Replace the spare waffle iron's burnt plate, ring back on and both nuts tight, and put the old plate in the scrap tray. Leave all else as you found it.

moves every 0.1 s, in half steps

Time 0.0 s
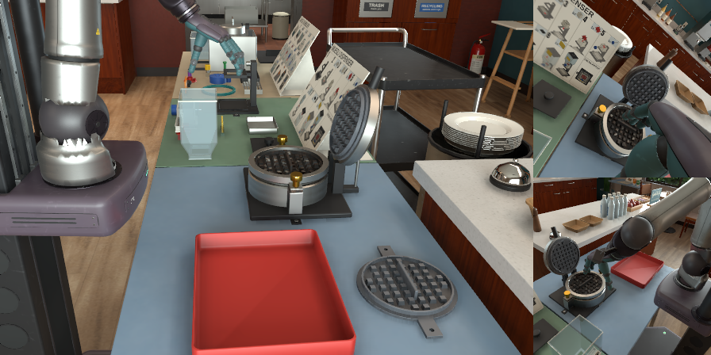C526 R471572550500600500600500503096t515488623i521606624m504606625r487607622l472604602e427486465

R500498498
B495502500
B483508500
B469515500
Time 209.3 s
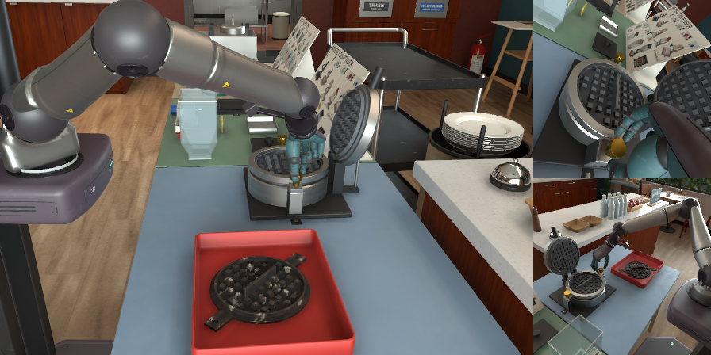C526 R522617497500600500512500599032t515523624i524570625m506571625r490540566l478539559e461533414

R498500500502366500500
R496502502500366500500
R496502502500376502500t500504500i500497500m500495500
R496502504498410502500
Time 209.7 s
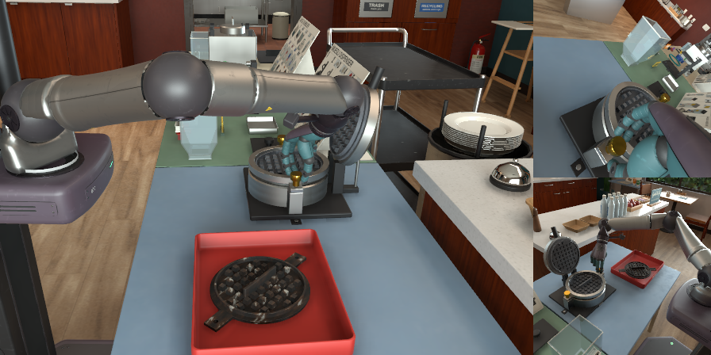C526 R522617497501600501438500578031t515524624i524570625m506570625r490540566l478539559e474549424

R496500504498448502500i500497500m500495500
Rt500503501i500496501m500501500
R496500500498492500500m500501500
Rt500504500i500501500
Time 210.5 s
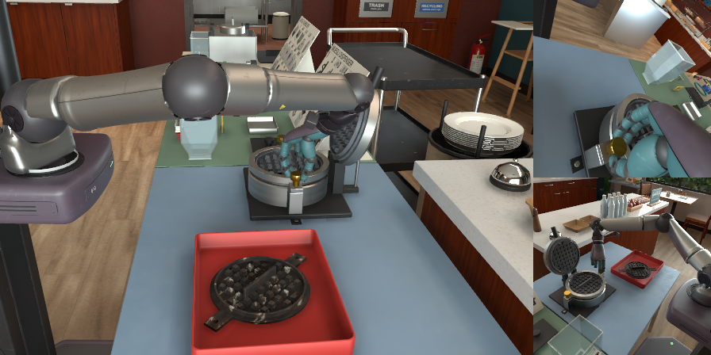C526 R522617498500600500422500563021t515529624i524566625m506565625r490540564l479539558e477550430

R498498498500590500500t502520494i498489497r500500497
R498498498500620500500r500500497l501500498e433450410
R496498498500630500500r500500497l500500498
R496498498502632500500r500500497l500500498
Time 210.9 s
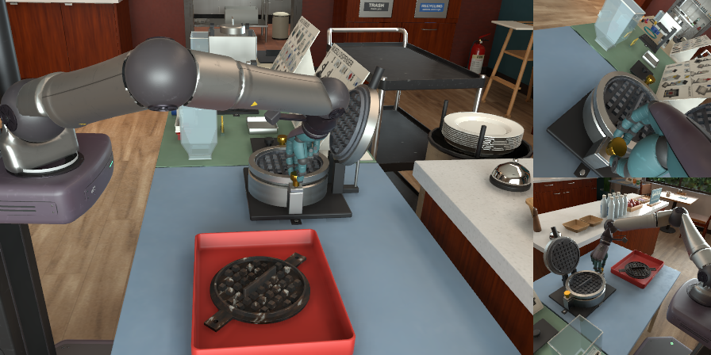C526 R522617497500600499483501599020t514530624i524565625m507565624r490540560l479540555e468542417

R496498500502632500500
R496500502502632500500t504519493r500501497l500501498
R496500502500626500500
R496500502500608498500
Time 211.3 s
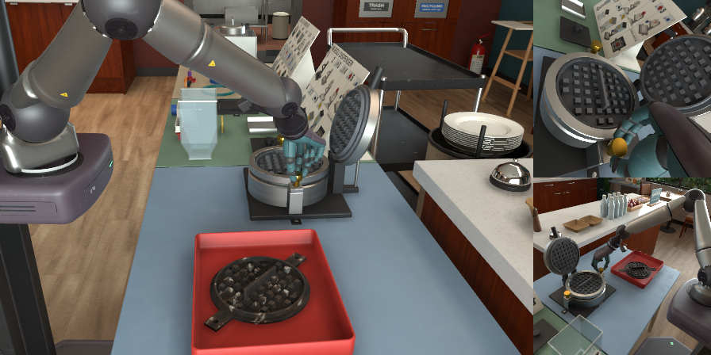C526 R522617497499600500558501582020t513529624i523564625m506564624r490541557l479541553e455519422

R496500500500588498500t505520494r500501499l500501498
R496500500500574498500
R496500500500566500500
R496500502498560500500r499501499
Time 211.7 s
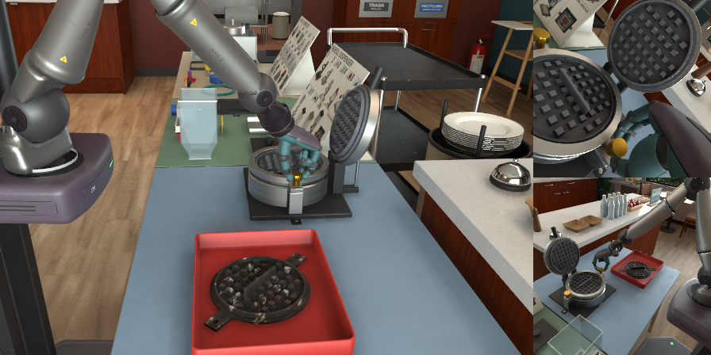C526 R521617497499600501588500547020t513529624i523564625m506564624r490542557l478541551e448501449

R496500502498556500500
R496500502498554500500
R496500502498552500500
R496502502498554500500
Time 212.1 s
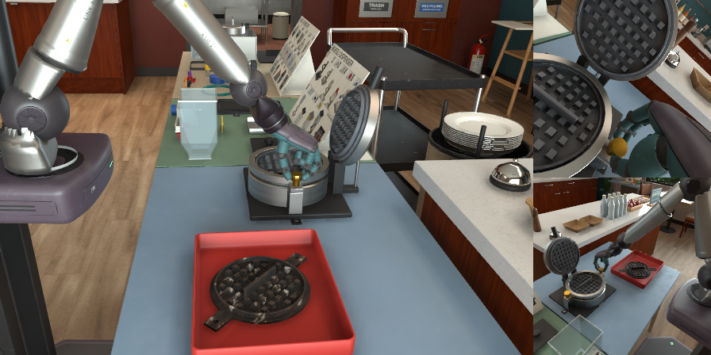C526 R521617497499600501598500520020t513529624i523565625m506564624r490542556l478541551e441497475

R496502502498558500500e457520647
R496500504498562500500
R496500504496566500500e459536626
R498502502496574500500
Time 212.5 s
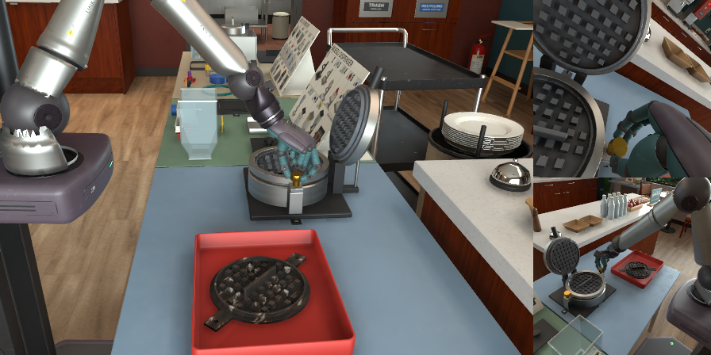C526 R521617497499600502597501478020t514530624i524565625m506565624r490542556l478541551e434500498

R498502502496596500500
R498500504496614500500
R498500504496626502500
R498500504498630502500
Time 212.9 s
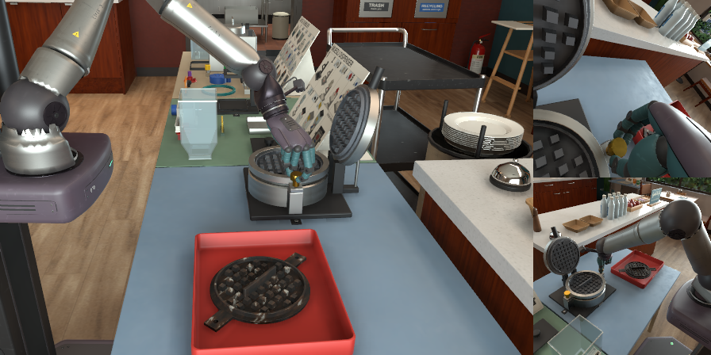C526 R521617497500600501561501421020t514529624i524565625m506564624r490542556l478541551e429512518

R498502504498632502500
R498502504498632502500
R500502504498632502500t506520494i499490497m499493498r500501500
R500502504498616502500t504512497i499494499m499496499
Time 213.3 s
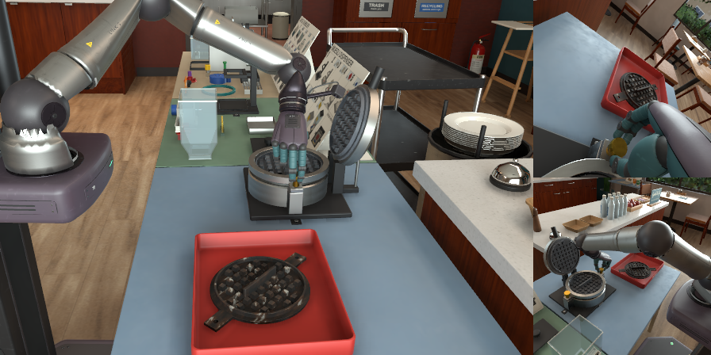C526 R522617498501600501495501400020t513529624i524565625m506564624r490542556l478541551e439528525

R498502502500580504500t501502500i500499500m500499500r500500499
R498502502500528504500t500498500i500502500m501501500r500499500
R496502502500460502500t501496500i500504500m501503500
R496500502500408500500t501495500i500505500m500505500
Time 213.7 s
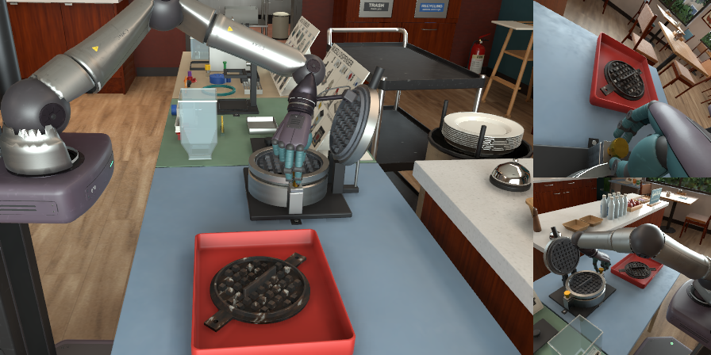C526 R522617498500600500477500403027t513526624i524568626m506567625r490542556l478541551e445533524

R494498503500378500500
R494496501500368500500m500502500r500500501l500499501
R496498500500366500500t501499500r500498503l500499503
R496498500500366500500r500499506
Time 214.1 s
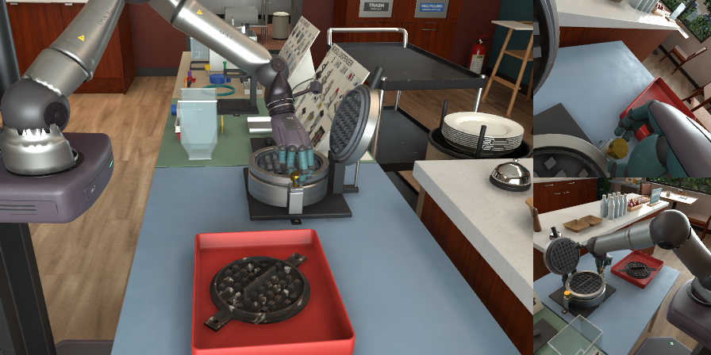C526 R522617498500600501552501414032t514523624i524571626m506570625r490541558l478540553e432519523

R496498500498366500500r500499504l501499506
R496498500498374498500m500501500l501500504
R496498500500390498500r500500502l500500503
R496498500500406498500l500500502
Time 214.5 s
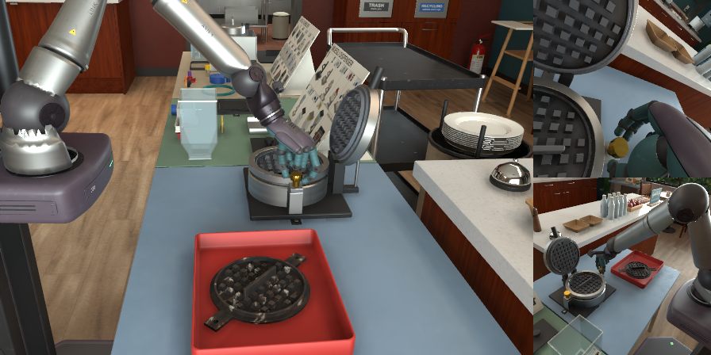C526 R521617498499600500593501464033t514523624i524571626m506571625r490540562l478540557e431505507

R498496500500416498500r500500502
R498496500502428498500r500500502
R500494498502438500500t501500500r500500502l501500501
R500494498502444500500r500500502
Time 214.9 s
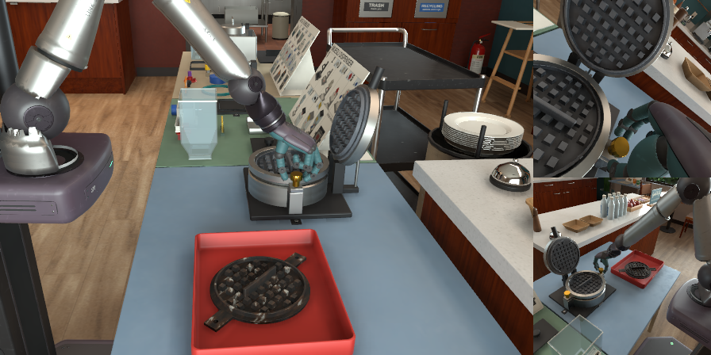C526 R521618498499600500599501513033t515523624i524571626m506571625r490540565l479540559e439498484

R500494498500446500500l500499501
R500496498502446498500r500500501
R500496498502444498500e536524348
R500496498502442500500
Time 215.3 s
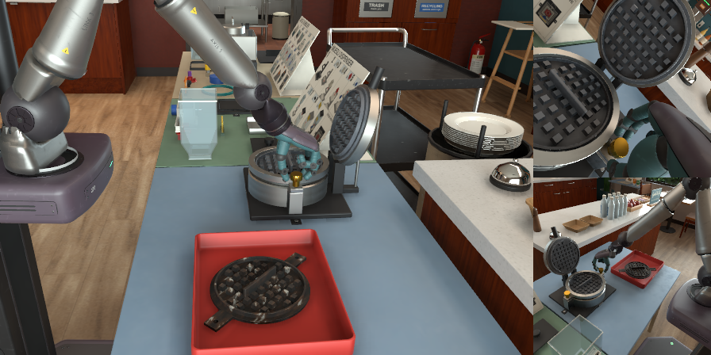C526 R521617498500600499591501541033t515523624i524571626m506571625r490540566l478539560e446498459

R500496498502440500500
R500496498502440500500e532566350
R500496498502424500500e536596342
R500496500502400500500
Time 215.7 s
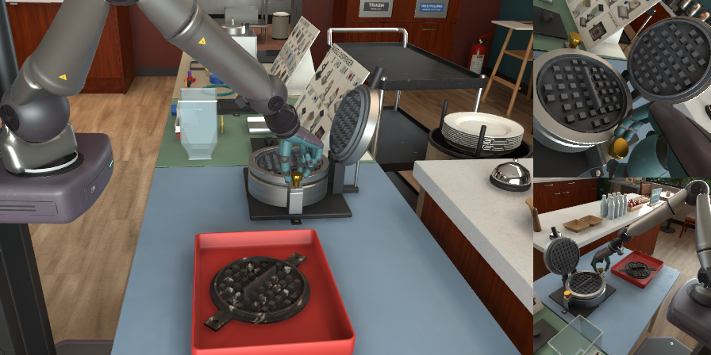C526 R521617498499600499564501577033t515523624i524571626m506571625r490540566l478539560e452509433

R502494498504382500500
R504494496504372500500
R502496496504368500500
R500500498502368500500
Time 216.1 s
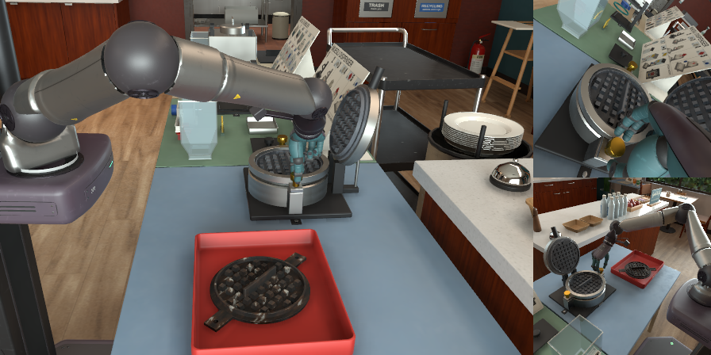C526 R522616497501600500492500600033t515523624i524571626m506571625r490540566l478539560e462536414

R498502502500368502500
R496502502500368502500t500501500i500498500
R494502505500390502500t500505500i500494500m500496500
R494500505498428502500
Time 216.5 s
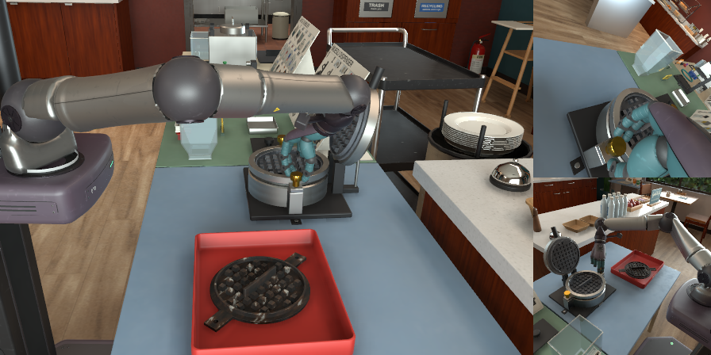C526 R522617497500600501428499569028t515526624i524568626m506569625r490540566l478539560e475550426

R496500502498464500500t500504500i500498499m500496500
Rt500504500i500500499m500496500
Rt500504500m500496500
Rt500499500m500501500
Rt500507498i499496499m500497499r500500499l501500499
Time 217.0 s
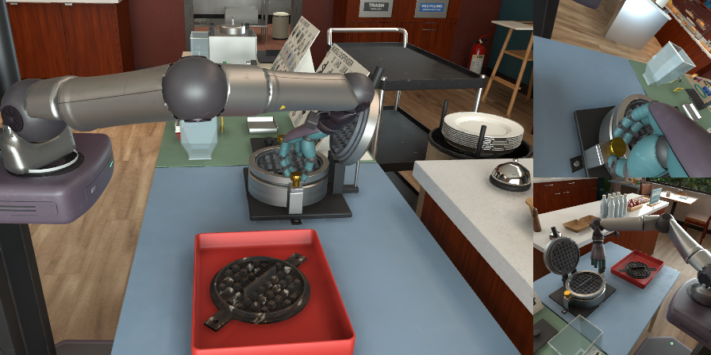C526 R522617498500600501422500562024t515528625i524568625m506566625r490540566l478539560e477551430

Rt501514495i499492498m500494497r500500497l501500497
Rt502519494i499490498m499491497
R498498500500510500500t501512497i499494499m499495498r500500497l501500497
R498498500500548500500r500500497l501501497
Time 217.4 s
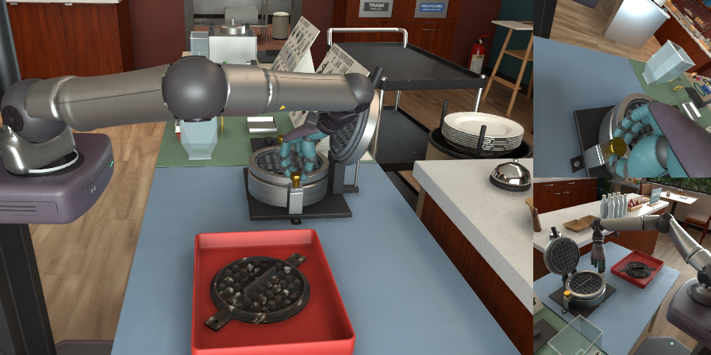C526 R522617498500600500422500563021t515530624i524566625m506565625r490540563l479539557e477551430

R498498498500590500500e455472426
R498498498500620500500t501513496i499494498r500500497l500500498
R496498498500630500500t501512497r500501497l500500498
R496498500500632500500l500500498
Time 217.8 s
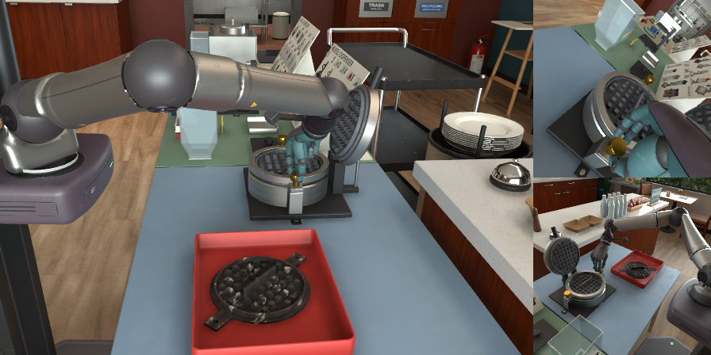C526 R522617497500600499484501599021t515530624i524566625m506565624r490540559l479540553e467543417

R496500500502632500500t501513496m500495498r500501498l500501498
R496500502502632500500t502515495i499493498m500494498r500501498
R496502502502626500500t502517494i499493498l500501499
R496500502502608500500t503518494i499492498m500493498r499501499l500501499
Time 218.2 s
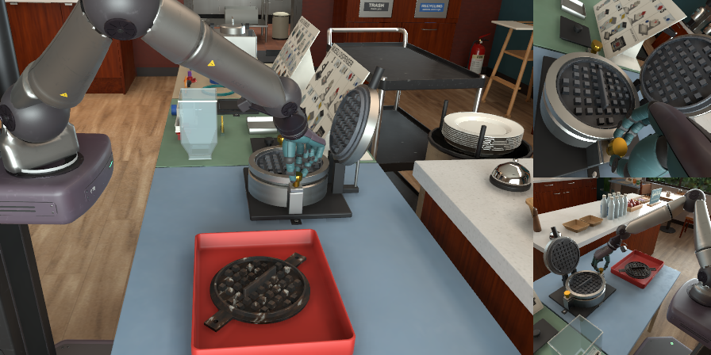C526 R521617497499600500558501582020t514530624i524565624m506565624r490541557l479541552e455519422

R498500502500586498500r499501499
R498500502500574498500l500501499
R498502502498566498500
R498500502498562500500
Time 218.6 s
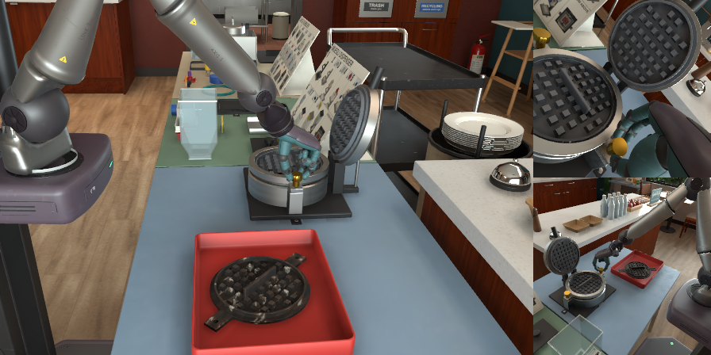C526 R521617497499600500588500548020t514530624i524565624m506565624r490542556l478542551e448501449

R498500502498556500500
R498500502498554500500
R498502502498552500500
R498502502498554500500e461508644
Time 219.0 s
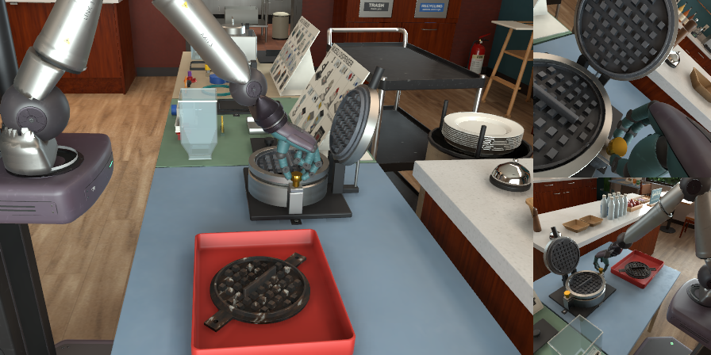C526 R521617497499600501599501516020t514530624i524565625m506565624r490542556l478542551e441497475

R498502502498558500500
R498502502498564500500e459528640
R498500502496566500500
R498502502496578500500e461548626
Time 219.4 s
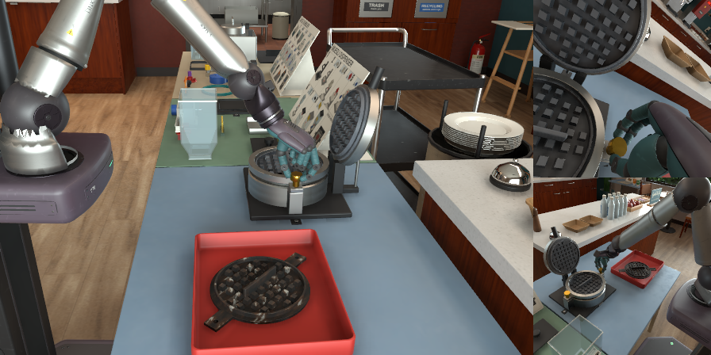C526 R521617497499600502598501482020t515530624i524565625m506565624r490542556l478542551e434500498

R500502502496598500500
R500502502496618500500
R500500504496628500500
R498502504498630500500
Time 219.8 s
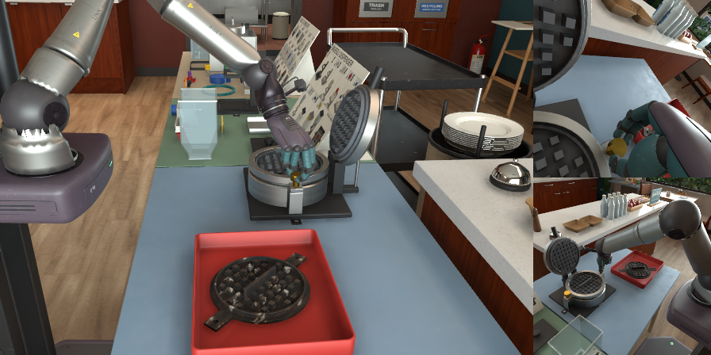C526 R521617498500600501559501420020t515530624i524565625m506564624r490542556l478542551e430512518

R498502504498630502500
R498502502498632502500
R500502502498632504500
R498502502498614504500t502510497i499496499m500497499
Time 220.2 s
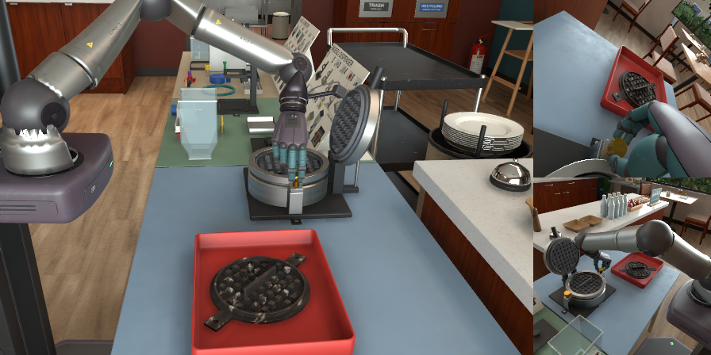C526 R522617498501600501484501401020t514530624i524565625m506564624r490542556l478542551e440528525

R498502502500576504500t500501500i500499500m500499500
R498502502500520502500t501498500i500502500m500502500
R496502502500454502500t501496500i500504500m500504500
R496500502500404502500i500504500
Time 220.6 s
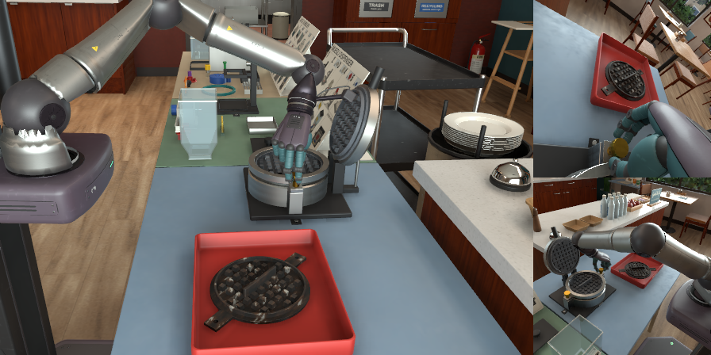C526 R522617498500600500471501404025t514527624i524567625m506567625r490542556l478542551e445532524

R494498503500376500500i500502500
R496496500500368500500t500498500i500501500m500502500r500498503l500499501
R496498500500366500500i500501501r500498506l501498505
R496498500498366500500t501498501m501502501l500498504
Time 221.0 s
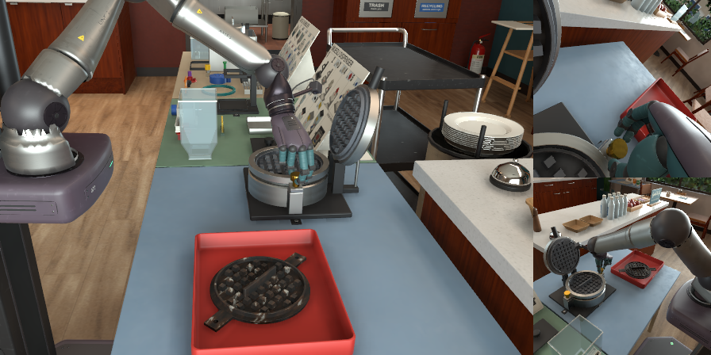C526 R522617497499600501545501411030t514524624i524569625m506569624r490540559l478541552e432518522

R496498500500366498500i499501501l501499506
R496500502500374498500r500500502
R496498502500392498500r500500502l501500504
R496498502500408498500r500500502l500500502
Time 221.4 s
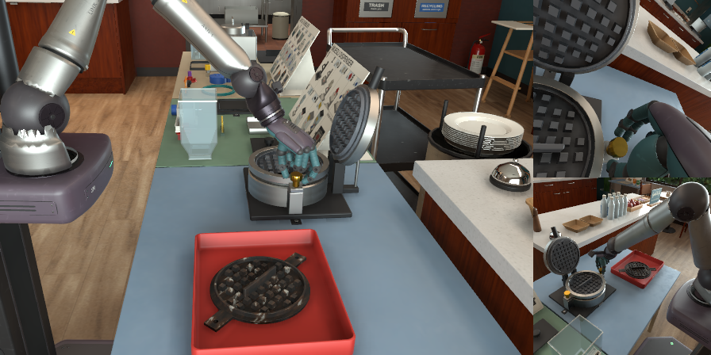C526 R521618497499600500594501465033t515523625i523570626m507571625r490540563l479539558e432504506

R498496500502418498500r500500502
R500496498502430498500r500500502
R500494498502438498500
R500496500500444500500
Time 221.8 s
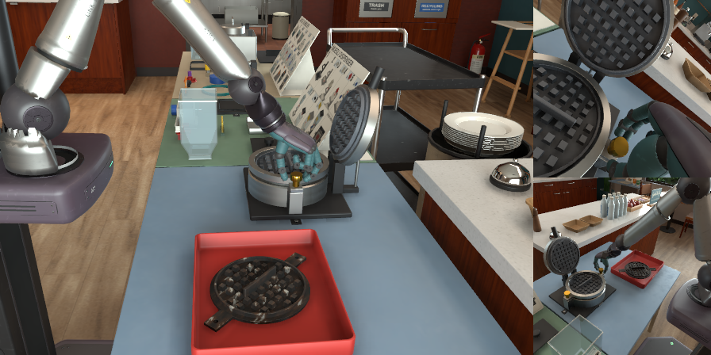C526 R521618498499600500599501514033t515523625i523570626m507571625r490540565l478539559e439498483

R500496500502446500500
R502496498502446500500
R500496498502446500500e536526346
R500496498502444498500
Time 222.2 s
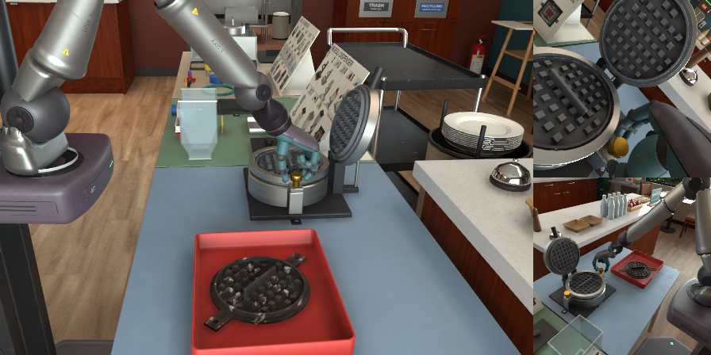C526 R521618498499600499589501545033t515523625i523570626m507571625r490540566l478539559e446499458

R500496498502442500500e532552348
R502494498502440500500
R500496500502424500500e537600340
R500496500502400500500
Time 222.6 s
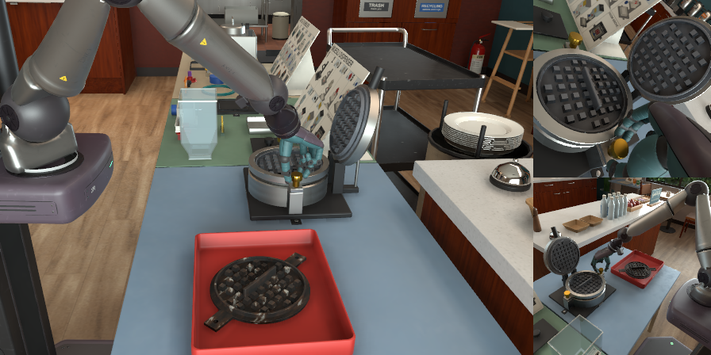C526 R521618498499600499563502577033t515523625i523570626m507571625r490540566l478539559e452510432

R502494496504382500500
R503494494504372500500
R502498496504370500500
R500500500502368500500
